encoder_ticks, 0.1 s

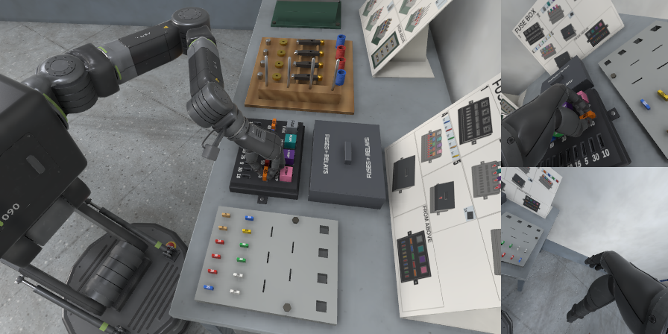R joints 143 51 -84 117 -80 98 -113, 394 -185 322, 0 0 -100, 100 0 0, 96, tips 15 -12 123, 21 106 124, 4 106 125, -13 107 122, -28 104 102. L joints 85 71 -77 127 49 -80 76, 475 306 39, 4 -1 -100, -95 -31 -3, 3, tips 15 -37 124, 23 -55 126, 8 -55 125, -10 -43 56, -22 -42 51. Torso joints 189. Base. Camera 663 -86 655, -30 51 -81, 90 43 -6
3679,2632,1089,3381,1134,3164,760,96,15,-12,123,21,106,124,4,106,125,-13,107,122,-28,104,102,3016,2859,1169,3493,2608,1133,2909,3,15,-37,124,23,-55,126,8,-55,125,-10,-43,56,-22,-42,51,189,0,0,2048

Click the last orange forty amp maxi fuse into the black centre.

3680,2630,1089,3378,1134,3165,759,96,15,-12,123,21,106,124,4,106,125,-13,107,122,-28,104,102,3011,2858,1164,3491,2607,1134,2910,0,18,-58,115,21,-43,121,6,-46,120,-10,-43,56,-22,-41,51,188,0,0,2048
